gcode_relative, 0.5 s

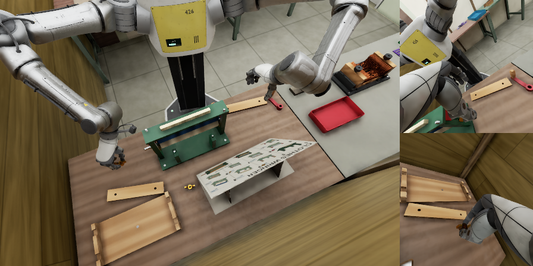R 615 -340 958, 2 -1 -100, 86 -51 2, 5, tips 16 34 134, 17 64 135, 7 48 68, -11 46 60. L 448 274 1095, 0 0 -100, 96 27 0, 77, tips 11 -5 134, 25 -97 136, 7 -98 136, -11 -98 131. Base. Camera 896 -8 1687, -44 2 -90, 15 99 -5

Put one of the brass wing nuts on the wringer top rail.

T1 G91 G1 X-48.9 Y64.4 Z84.5 A-0.2 B-0.2 C1.9 S0.0
T1 M100 (thumb) 1.1 7.6 -3.6
T1 M100 (index) 2.1 -7.3 -3.6
T2 G91 G1 X0.0 Y0.0 Z0.0 A0.0 B0.0 C0.0 S76.3
